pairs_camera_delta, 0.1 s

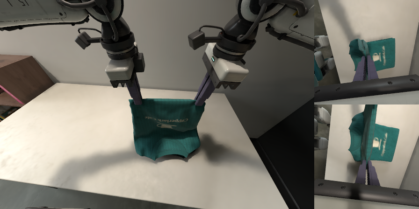R 147 -13 368, -6 61 79, 3 -79 61, 6. L -67 -17 373, 8 61 78, 3 -79 61, 7. Base. Camera 574, 0 -71 -70

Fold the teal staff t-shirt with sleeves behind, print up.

R: position x=-5 y=+6 z=-31 rotation rx=-0.3 ry=+0.0 rz=+0.0 grip=+1 | L: position x=-4 y=+7 z=-30 rotation rx=-0.4 ry=-0.3 rz=+0.3 grip=+1 | base forward=+0 left=+0 turn_left=+0.0
